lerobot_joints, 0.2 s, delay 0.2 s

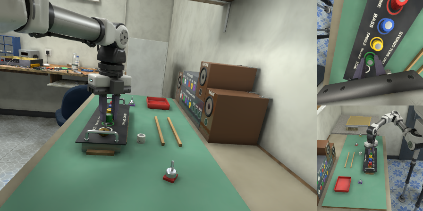R joints 76 107 -81 126 -71 87 -66, 607 -68 70, -1 0 -100, 89 45 -1, 24. Torso joints 571. Base. Camera 579 -616 272, 29 92 -27, 95 -27 12
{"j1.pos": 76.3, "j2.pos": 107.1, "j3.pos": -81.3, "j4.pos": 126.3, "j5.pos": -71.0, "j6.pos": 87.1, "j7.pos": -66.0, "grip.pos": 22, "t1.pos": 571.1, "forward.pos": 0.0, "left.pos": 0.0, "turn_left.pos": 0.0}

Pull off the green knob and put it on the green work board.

{"j1.pos": 76.6, "j2.pos": 108.3, "j3.pos": -80.7, "j4.pos": 125.9, "j5.pos": -69.7, "j6.pos": 86.9, "j7.pos": -66.5, "grip.pos": 0, "t1.pos": 570.8, "forward.pos": -0.2, "left.pos": 0.0, "turn_left.pos": 0.0}
